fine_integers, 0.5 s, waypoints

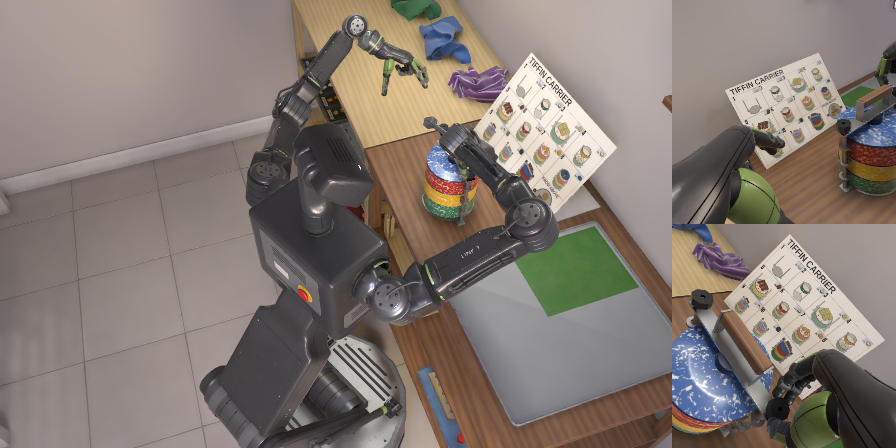R 498 -48 1044, -1 1 -100, 100 -3 -1, 20, tips 15 29 124, 24 64 126, 6 64 125, -11 43 56, -22 42 51. L 587 280 1069, -14 -44 -89, -77 62 -18, 96, tips 15 12 123, 24 -106 124, 6 -106 126, -10 -40 67, -22 -38 63. Base. Camera -470 -662 2286, 38 47 -80, 74 -67 -4
49755,-4839,104358,-22434,-21826,-32,2004,1514,2900,12446,2381,6375,12554,608,6433,12478,-1053,4337,5555,-2197,4237,5078,58696,27978,106874,11491,-25317,5013,9600,1490,1226,12295,2368,-10571,12431,620,-10605,12582,-999,-4001,6664,-2179,-3790,6280,0,0,0

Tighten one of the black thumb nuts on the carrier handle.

49752,-4823,104481,-22507,-21856,158,592,1622,4100,12145,2267,5705,12365,606,5953,12297,-1077,4373,5530,-2123,4149,5144,58234,24009,107779,10131,-26884,3940,5741,1499,-1517,12433,2354,-8308,12561,615,-8346,12497,-1010,-4018,6636,-2084,-3897,5982,1,-17,-3
